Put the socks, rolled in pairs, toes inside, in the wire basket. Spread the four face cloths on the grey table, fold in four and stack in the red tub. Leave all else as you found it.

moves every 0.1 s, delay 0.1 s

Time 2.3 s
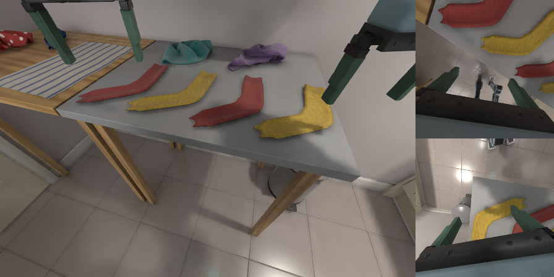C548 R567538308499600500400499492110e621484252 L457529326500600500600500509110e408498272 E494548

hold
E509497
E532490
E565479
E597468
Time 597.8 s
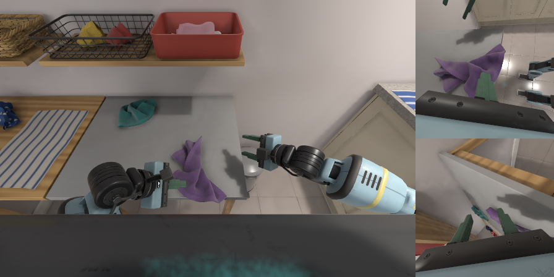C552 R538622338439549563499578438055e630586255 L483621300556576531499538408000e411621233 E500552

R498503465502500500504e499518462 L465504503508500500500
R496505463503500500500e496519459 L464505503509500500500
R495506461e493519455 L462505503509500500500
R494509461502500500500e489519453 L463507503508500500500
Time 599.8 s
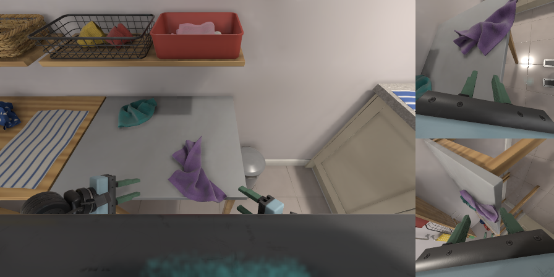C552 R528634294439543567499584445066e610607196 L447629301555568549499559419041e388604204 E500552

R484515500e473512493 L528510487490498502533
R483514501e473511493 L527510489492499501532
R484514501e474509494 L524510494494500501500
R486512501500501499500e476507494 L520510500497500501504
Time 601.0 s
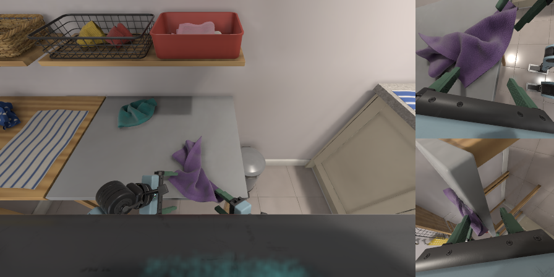C552 R511648297439543567499584446066e580618192 L474644304550578537499544410106e409620219 E500552

hold
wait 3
R500501500
R500503499
R500503499
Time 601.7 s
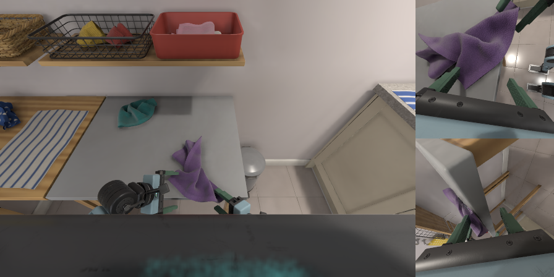C552 R511648298439543567499584446066e580618192 L474644304550578537499544410106e409620219 E500552

R499503499
R499503500
R499504500
R499504499
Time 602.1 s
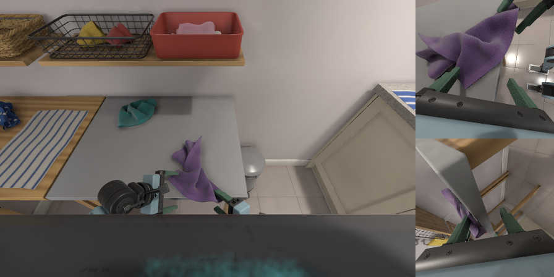C552 R510649297439543567499584446066e580618192 L474644304550578537499544410106e409620219 E500552

R500504499
R500505499
R500500500
hold
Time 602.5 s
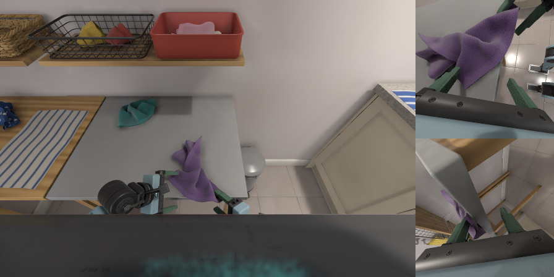C552 R510650297439542568499585447067e580618193 L474644305550578537499544410106e409620219 E500552

hold
hold
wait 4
L500501500
L500503500
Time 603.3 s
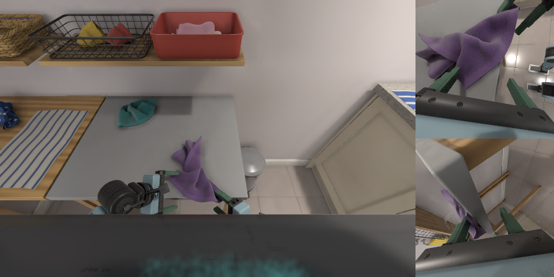C552 R510650297439543567499584446067e579618192 L474644304550578537499544410106e409620219 E500552

L500504500
L500504500
L500504500
L500505499
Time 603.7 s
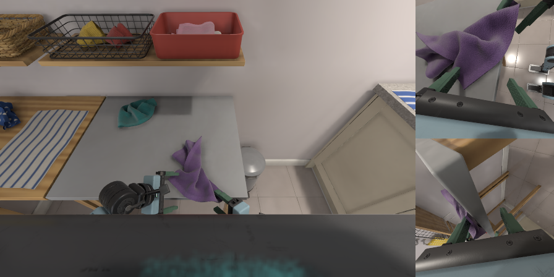C552 R510650297439543567499584446067e579618192 L474646304550578537499544410106e409620219 E500552

L500505499
L500505500
L500505501
L499505500
